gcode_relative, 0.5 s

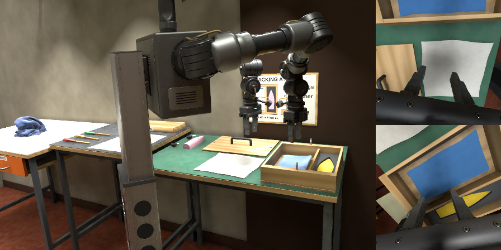R 537 -89 155, -1 0 -100, 90 44 -1, 50. L 442 103 156, -1 0 -100, -90 -44 1, 50. Base. Camera -241 -1124 535, 29 93 -23, 95 -31 -7

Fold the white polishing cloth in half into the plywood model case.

T1 G91 G1 X-2.7 Y0.6 Z1.1 A0.0 B-0.2 C0.0 S50.0
T2 G91 G1 X-2.8 Y0.1 Z0.6 A0.0 B-0.2 C0.0 S50.2
M100 (base) -116.9 -0.2 0.2
